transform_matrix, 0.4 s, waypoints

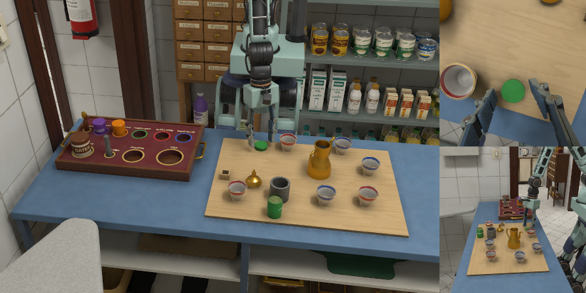R 424 37 49, 12 7 -99, 52 -85 1, 60. Base. Camera 1681 76 904, -81 -11 -58, -14 99 0
matrix: 0.843 0.524 0.125 0.424 0.520 -0.852 0.065 0.037 0.141 0.010 -0.990 0.049; gripper: 0.060
base: 0.000 0.000 0.000

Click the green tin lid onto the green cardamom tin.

matrix: 0.842 0.524 0.126 0.425 0.520 -0.851 0.065 0.037 0.141 0.011 -0.990 0.032
